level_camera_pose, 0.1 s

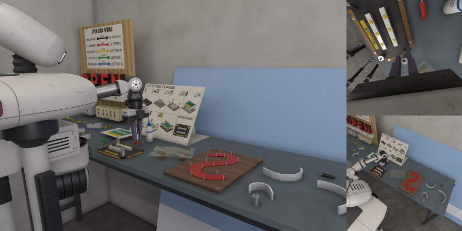R -167 325 1147, 1 100 -1, 70 0 71, 17. Base. Camera 406, 0 21 98, 100 2 0
R458581537501600499570500571017 B500500500

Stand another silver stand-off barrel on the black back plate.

R458583537501600499570500571000
